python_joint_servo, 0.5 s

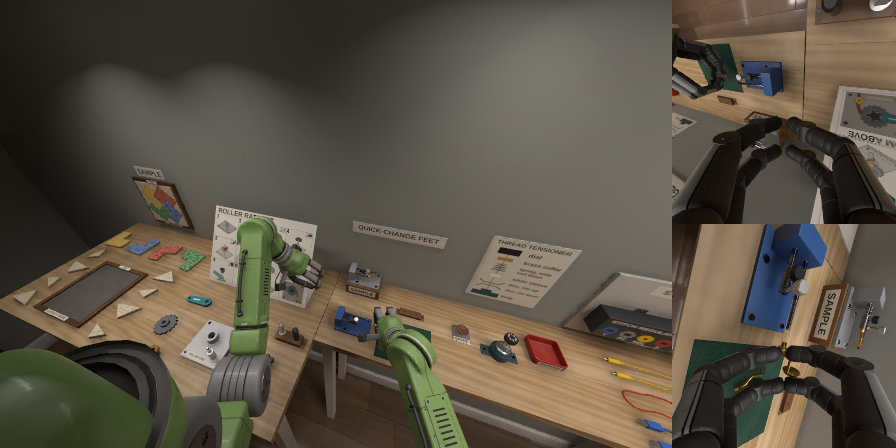R joints -28 -43 80 66 14 -71 26, 524 18 53, 64 25 -73, 67 29 69, 4, tips 18 -10 131, 18 10 131, -18 6 130, -18 -7 130. L joints 22 -7 68 66 99 -153 -30, 535 242 158, 29 -43 -85, 8 90 -42, 4, tips 18 10 147, 18 -10 146, -18 -10 146, -18 10 146. Torso joints 750. Base. Camera 115 29 714, 77 26 -58, 32 -95 0
right.servo_j([-0.494, -0.751, 1.397, 1.158, 0.248, -1.237, 0.450])
right.gripper.move(0.004)
right.move_thumb(0.018, -0.010, 0.131)
right.move_index(0.018, 0.010, 0.131)
right.move_middle(-0.018, 0.006, 0.130)
right.move_ring(-0.018, -0.007, 0.130)
left.servo_j([0.380, -0.128, 1.193, 1.149, 1.721, -2.677, -0.525])
left.gripper.move(0.004)
left.move_thumb(0.018, 0.010, 0.147)
left.move_index(0.018, -0.010, 0.146)
left.move_middle(-0.018, -0.010, 0.146)
left.move_ring(-0.018, 0.010, 0.146)
torso.move(0.750)
base.move(0.000, 0.000, 0.000)

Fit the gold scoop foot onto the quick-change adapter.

right.servo_j([-0.665, -0.542, 1.405, 0.927, 0.117, -1.517, 0.950])
right.gripper.move(0.000)
right.move_thumb(0.018, -0.007, 0.130)
right.move_index(0.018, 0.005, 0.129)
right.move_middle(-0.018, 0.004, 0.129)
right.move_ring(-0.018, -0.005, 0.129)
left.servo_j([0.409, -0.164, 1.117, 1.393, 1.573, -2.730, -0.836])
left.move_index(0.018, -0.010, 0.147)
left.move_middle(-0.018, -0.009, 0.146)
torso.move(0.749)
